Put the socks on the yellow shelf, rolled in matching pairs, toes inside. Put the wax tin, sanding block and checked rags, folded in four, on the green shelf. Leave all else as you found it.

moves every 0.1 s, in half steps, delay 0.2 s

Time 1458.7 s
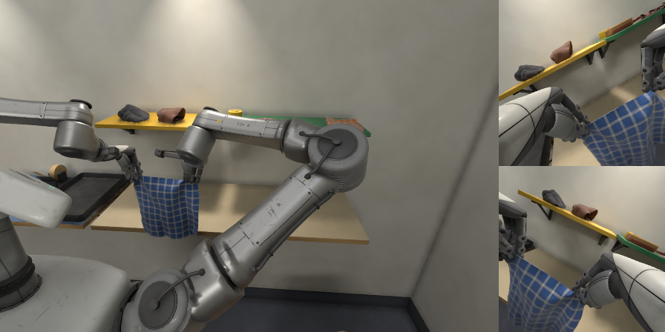C525 R452597433478595520500479598000t519554632i528559637m506547631r488551632e542546359 L409597436520596518490521403000t519450634i526442637m503450635r489451631e312536388

Rt503528484 Lt504466481
Rt503528484 Lt504466481
Rt503528484 Lt504466481
Rt503528484 Lt504466481
Rt503528484 Lt504466481
Rt503528484 Lt504466481
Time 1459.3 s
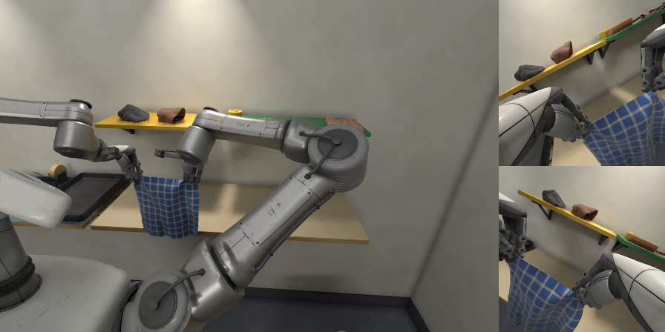C525 R452597433478595520500479598000t519554632i528559637m506547631r488551632e542546359 L409597436520596518490521403000t519449634i526442637m503450635r489451631e312536388

Rt503528484 Lt504466481
Rt503528484 Lt504466481
Rt503528484 Lt504466481
Rt503528484 Lt504466481
Rt503528484 Lt504466481
Rt503528484 Lt504466481
Rt503528484 Lt504466481
Rt503528484 Lt504466481
R498500498t503528484 Lt504466481m502506496
R498508498500502500500t503528484 L498508500t504466481
R498520500500504500500t503528484 L498520500500498498500t504466481
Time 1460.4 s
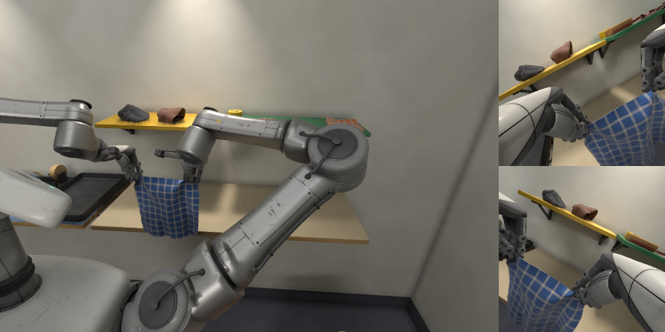C525 R452597433478595521500479598000t519554632i528559637m506547631r488551632e542546359 L409597436520596518490521403000t519449634i527441637m503452634r489451631e312536388

R500532502500506502500t503528484 L498532500t504466481
R500540502500506502500t503528484 L498540502500498498500t504466481
R502544502500506502500t503528484 L497544504501498496500t504466481
R502544502502506500500t503528484 L497546504501496496500t504466481e508512518
R499540504t503528484 L499542504t504466481
